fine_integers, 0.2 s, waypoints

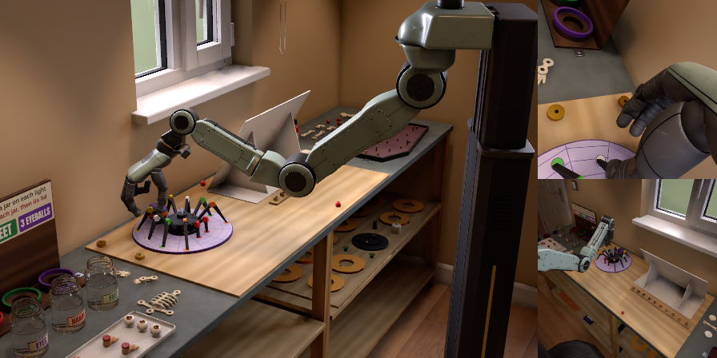R 792 -35 115, -5 2 -100, 95 30 -4, 40, tips 19 27 149, 31 86 150, 8 86 150, -13 49 79. Base. Camera 281 1857 979, 9 -92 -37, -100 -10 1
79158,-3515,11473,-18279,-24879,239,4015,1937,2672,14883,3068,8589,15018,831,8605,15013,-1331,4858,7932,0,0,0

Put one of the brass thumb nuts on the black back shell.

78751,-437,11239,-17396,-25514,267,3045,1986,2999,14735,3067,8202,14959,831,8220,14904,-1331,4797,7896,1,1,-4
